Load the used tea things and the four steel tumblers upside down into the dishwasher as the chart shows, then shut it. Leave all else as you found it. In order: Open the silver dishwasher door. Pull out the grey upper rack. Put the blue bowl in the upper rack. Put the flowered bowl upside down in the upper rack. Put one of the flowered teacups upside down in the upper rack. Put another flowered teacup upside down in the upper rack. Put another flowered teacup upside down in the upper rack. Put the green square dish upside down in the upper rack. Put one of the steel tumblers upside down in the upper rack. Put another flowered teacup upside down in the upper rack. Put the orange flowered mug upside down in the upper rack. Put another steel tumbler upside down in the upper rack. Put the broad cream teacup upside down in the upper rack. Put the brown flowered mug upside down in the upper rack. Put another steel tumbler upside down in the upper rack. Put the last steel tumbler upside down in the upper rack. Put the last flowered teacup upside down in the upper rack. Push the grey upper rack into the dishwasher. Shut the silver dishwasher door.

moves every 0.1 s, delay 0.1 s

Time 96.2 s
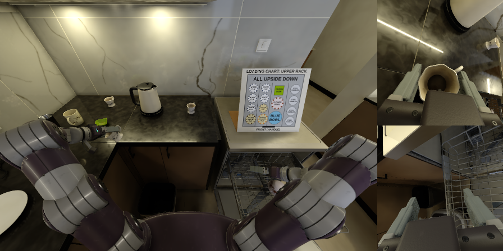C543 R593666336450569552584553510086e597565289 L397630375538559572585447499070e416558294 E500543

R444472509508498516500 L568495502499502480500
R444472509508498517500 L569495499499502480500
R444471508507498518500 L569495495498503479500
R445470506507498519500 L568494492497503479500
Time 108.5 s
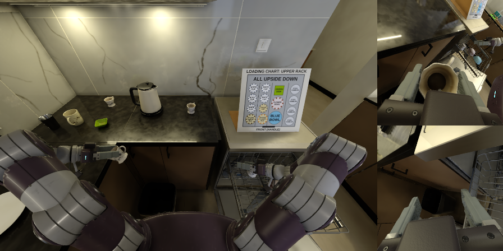C543 R575666345433552553574555539078e597573298 L418629341580543542558459430067e411559286 E500543

R445467495496499519500 L564491517491498477500
R445466496496499519500 L565491515490497476500
R447466497495499520500 L564491511488497476500
R447465497494500521500 L564491508486497476500
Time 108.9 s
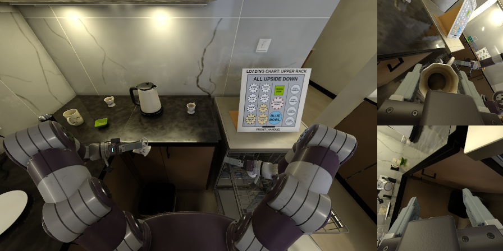C543 R552653343422536550557575535083e588567300 L445626349589520541543433439067e419559293 E500543

R448464497493500521500 L562492505484497477500
R449462496492499522500 L559492502482497477500
R451460493490499523500 L556492498480497478500
R454459490489500523500 L552493495479498479500
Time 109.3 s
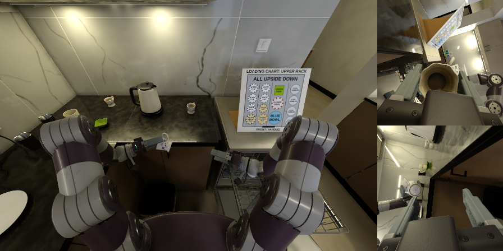C543 R530638342413517547532592525083e576562303 L471623351591501542519410461067e429560301 E500543

R459459485489500522500 L545494492479498482500
R466461483490500520500 L538495491480498485500
R481475488494499512500e484491492 L522497493488498491500
R493490495498499505500e494497496 L508498497
